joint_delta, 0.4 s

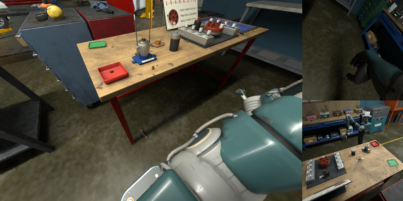R joints 15 143 -97 134 44 -38 160, -5 -553 680, 0 -1 -100, -57 -82 1, 30, tips 15 24 124, 21 69 125, 4 70 125, -12 70 121, -28 73 110. Torso joints 436. Base. Head -38 50. Camera 110 -52 1153, 51 -39 -77, -62 -79 0

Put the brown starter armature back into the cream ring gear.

R499503500501502502497501t500500500i500500500m500499499r500500500l500500500 T489 B500500500 E501500
